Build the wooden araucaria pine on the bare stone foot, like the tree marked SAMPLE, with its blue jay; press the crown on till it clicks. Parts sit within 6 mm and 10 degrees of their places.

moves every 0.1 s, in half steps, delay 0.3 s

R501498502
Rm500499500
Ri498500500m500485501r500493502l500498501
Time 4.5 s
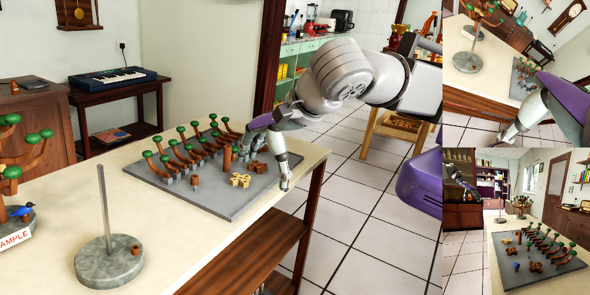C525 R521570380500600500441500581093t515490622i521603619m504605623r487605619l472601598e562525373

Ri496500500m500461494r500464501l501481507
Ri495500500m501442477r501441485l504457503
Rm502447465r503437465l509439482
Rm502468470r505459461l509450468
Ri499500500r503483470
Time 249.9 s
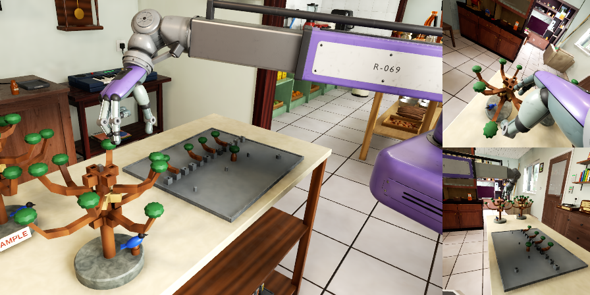C525 R462568413513598484437495422060t516509622i524588623m506580623r491531578l482532570e492521436

R529596634515498516500t500506500i500489500m500493500
R523604628516496513500t500507500i500489500m500495500
R519608625515496511500t500508500i500489500m500497500
R516606616517494511500t500508500i500496500
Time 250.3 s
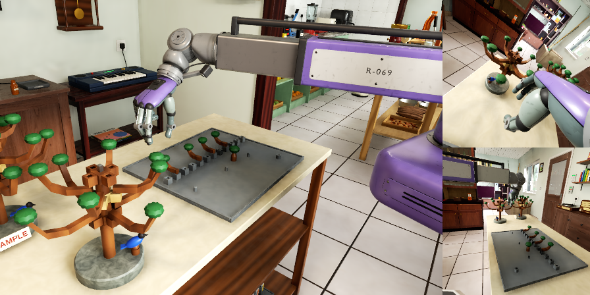C525 R468585439501600492437494422039t515517622i524574623m506568623r491531578l482532570e504533454

R515602608514494510500t500508500i500496500
R511590592514496508500t500505500
R509578576511496507500t500505500
R508556555510496505500t500505498i500497499m500497499r500500499l501500500
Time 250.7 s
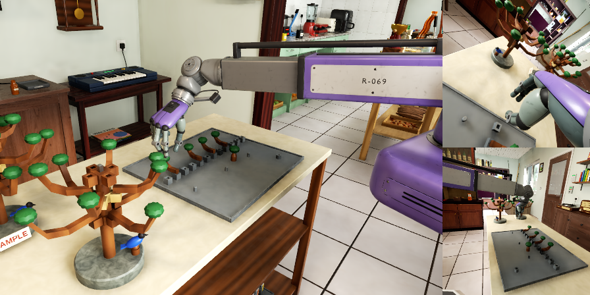C525 R470603459495600500440497420026t515525622i524567623m506566623r491531578l482532570e507549470

R505538537t500501500i500499500m500499500
R503516518t500501500i500501500
R502506506503500501500m500501501
R504498500i500501500m500501500
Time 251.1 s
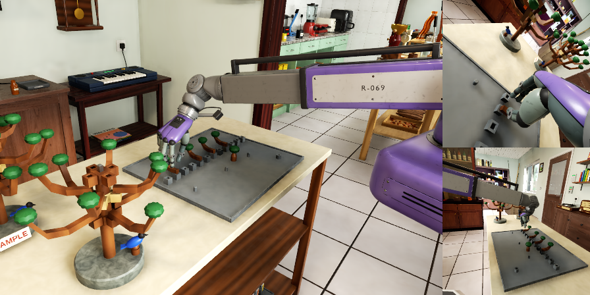C525 R470616472491599506442500418019t515530621i524564623m506564623r491531578l482532570e508560479

hold
hold
R502498499
hold
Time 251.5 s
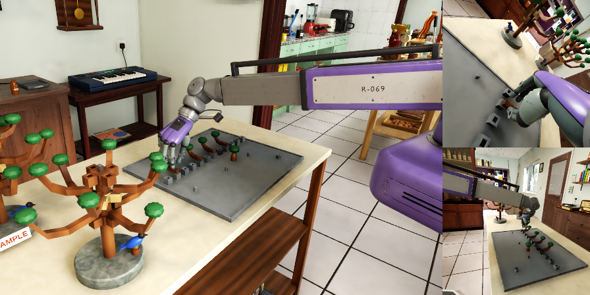C525 R471616472491599507442500418020t515530622i524565623m506565623r491531578l482532570e509560480

R501498497
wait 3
R503504501
R503512501
R503518501
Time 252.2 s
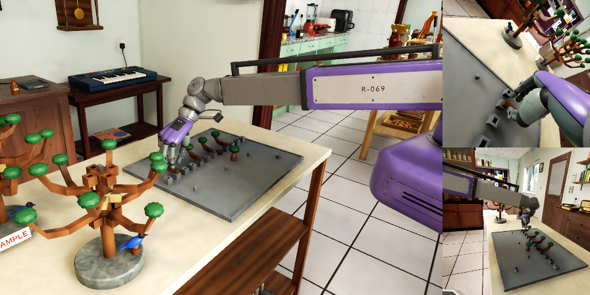C525 R471616472491599507442500418020t515530622i524565623m506565623r491531578l482532570e509560479

R501520502
R501518502
R502512499
hold
